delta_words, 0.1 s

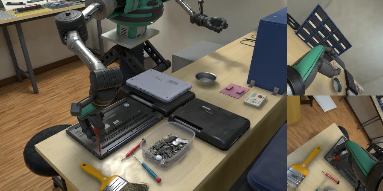R -146 497 597, 23 97 -3, -82 21 53, 10, tips 16 33 124, 24 58 125, 7 57 125, -10 44 56, -22 42 50. L 365 377 1314, -19 2 -98, -98 3 20, 42, tips 15 -18 124, 23 -75 126, 6 -75 125, -10 -40 66, -21 -39 60. Base. Camera 584, -1 51 86, 100 2 0

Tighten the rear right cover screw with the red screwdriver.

R right 1 down 3 near 1 cw 15 close 9t501517494i498491497m500495498r500500500l500500500 L near 1 open 1t500500500i500500500m500500500r500500500l500500500 B500500500
